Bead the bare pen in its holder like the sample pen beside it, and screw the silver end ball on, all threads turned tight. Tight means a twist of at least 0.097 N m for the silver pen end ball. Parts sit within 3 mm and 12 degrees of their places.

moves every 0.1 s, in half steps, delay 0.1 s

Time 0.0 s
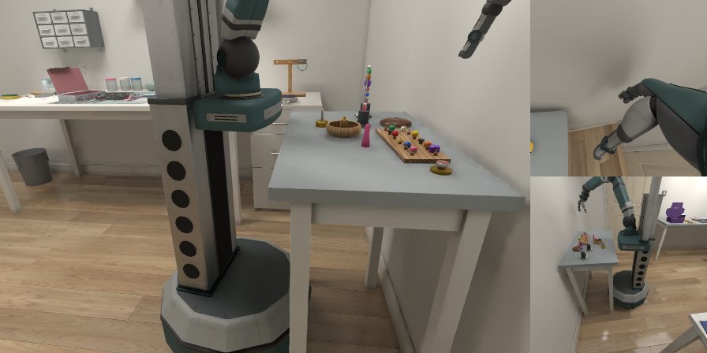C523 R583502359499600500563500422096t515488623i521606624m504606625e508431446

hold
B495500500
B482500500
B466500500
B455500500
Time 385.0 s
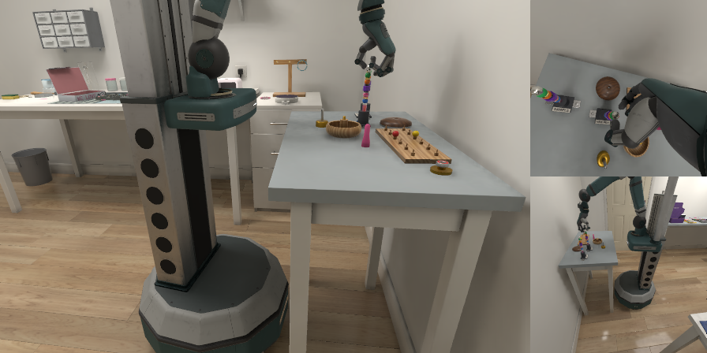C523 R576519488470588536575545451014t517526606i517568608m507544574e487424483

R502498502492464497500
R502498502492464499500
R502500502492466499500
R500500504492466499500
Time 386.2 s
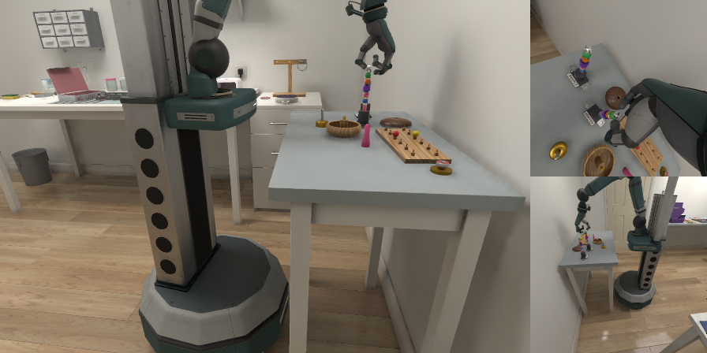C523 R577519487463592490591538514014t517526606i517568608m507544574e489425484

R500500504492464497500
R500500504492464497500
R500500502492464499500
R500500502490464499500
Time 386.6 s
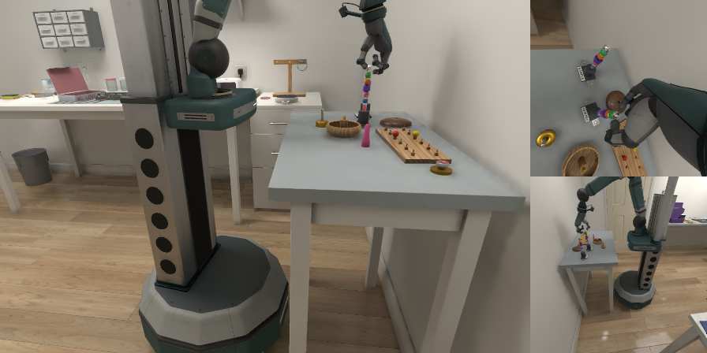C523 R577519487469592474585539535014t517526606i517568608m507544574e488425485

R498500502492466499500
R498500502494480499500
hold
R500500500500500500500
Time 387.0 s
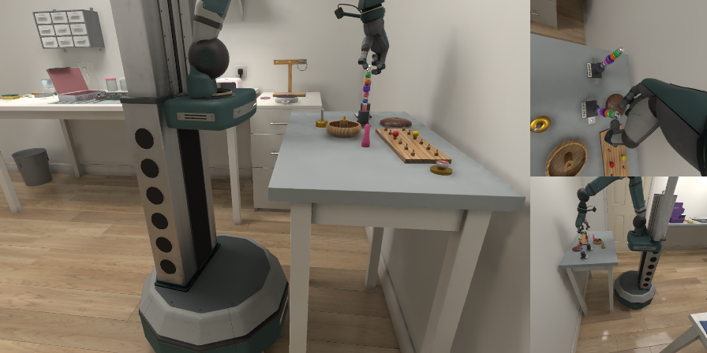C523 R577519487476590464577540549014t517526606i517568608m507544574e488425485

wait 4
R500502500
hold
hold
hold
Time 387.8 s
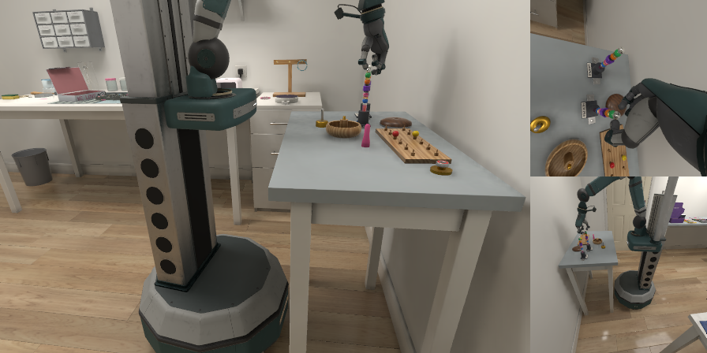C523 R577519487476590465577540549014t517526606i517568608m507544574e488425485

Rt501504500i501495500
R498500500
Ri500495500
Rt500502500i500495500
Rt500502500i500495500
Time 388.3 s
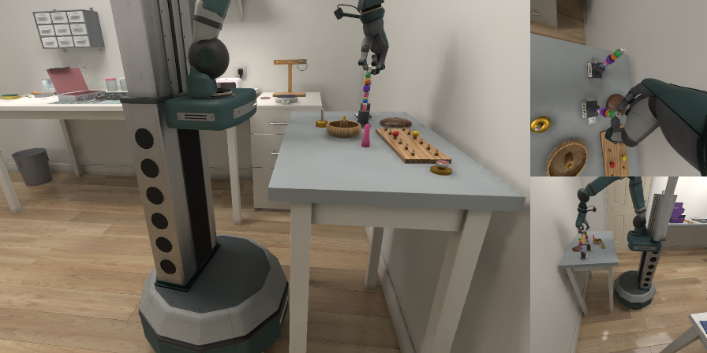C523 R577519487476590465578540549008t518530606i518562608m507544574e488424485

Rt500502500i501495500
Rt500503500i501495500
Rt500504500i501495500
Rt500503498i500497498
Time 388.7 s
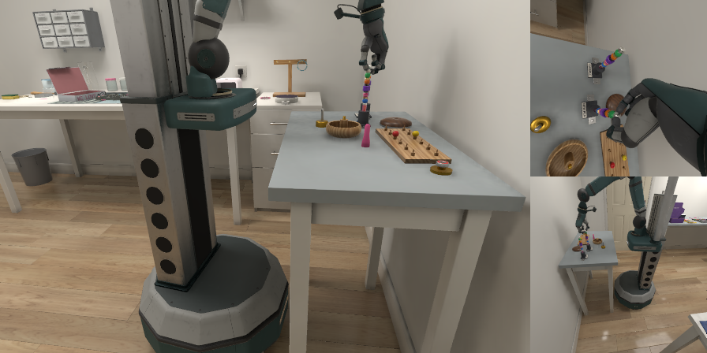C523 R577519487476590465578540549003t518532607i519557608m507544574e488424485

R500500500500502500500t501510494i502491493m500500497
R500500500504516500500t502516490i503485489
R500500498508530499500t502517490i503483488m500500497
R500500496510536501500t502519489i503481487m500500497
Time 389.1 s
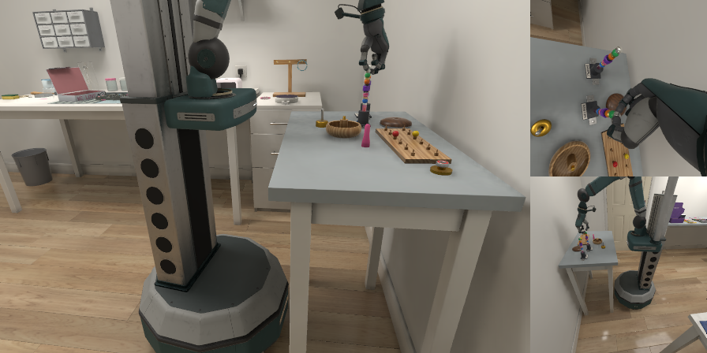C523 R577519488473591468581539544002t518534606i519557608m507544571e488424485

R500500496510538501500m500500497
R500500496510538501500m500500497
R500498496510538501500m500500497
R500498496510538499500
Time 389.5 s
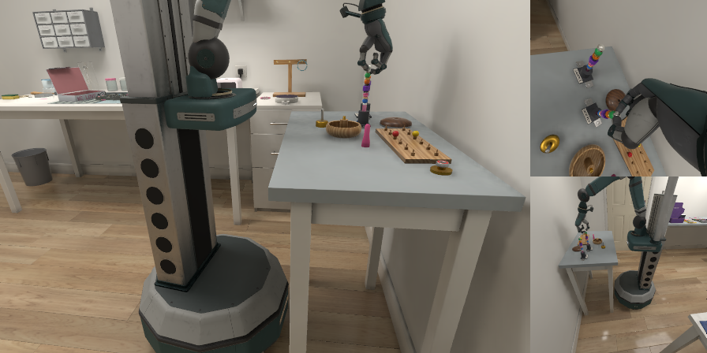C523 R576519487466593484590537522001t517534606i519557609m507544568e488424485

R500500496510538499500m500500497
R500500496510538499500
R500500496510538501500
R500500498510538501500m500501498
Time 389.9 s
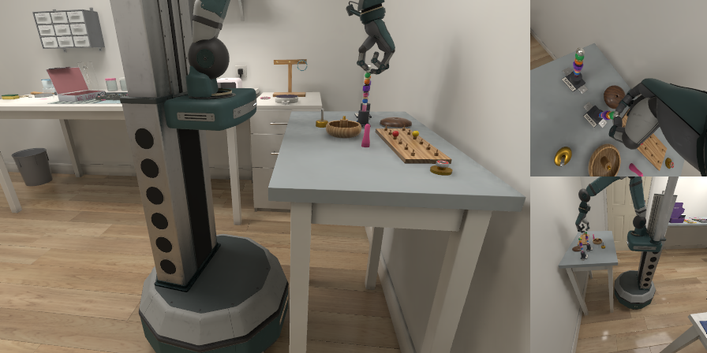C523 R576519487464593501593536499001t515534606i519557609m507544565e487424484

R500500498510536499500
R500498498506522499500
R500498498502508500500
Rt507518489
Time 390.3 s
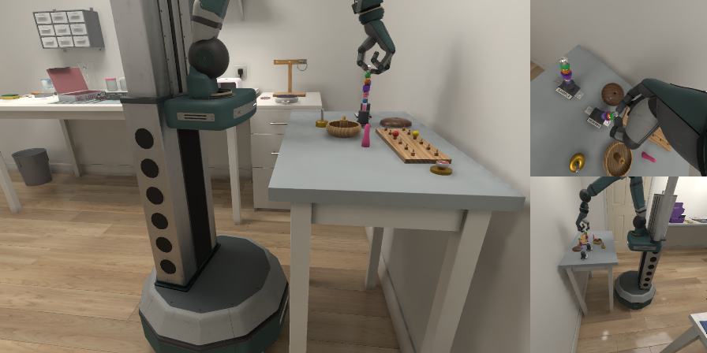C523 R576519488466593513591536482001t514534606i519557609m507545563e486424484

hold
Rt506514492i503485490
Rt501505498i500495497
Rt499499500i500501500
